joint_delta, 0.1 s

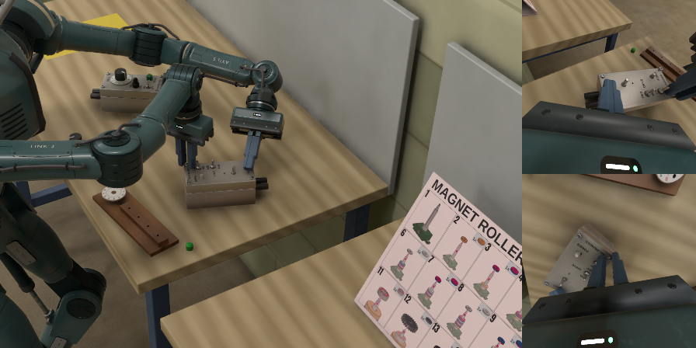R joints 89 -5 -93 75 -90 87 -167, 427 109 81, 0 0 -100, -92 39 0, 13. L joints 64 31 -61 58 -60 79 -83, 562 111 82, -11 -83 -54, -99 14 -1, 0. Torso joints 400. Base. Camera 687 -1362 1247, -5 78 -63, 100 8 2

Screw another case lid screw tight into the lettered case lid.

R500496499492500502496498 L498497494494493500499500 B500500500
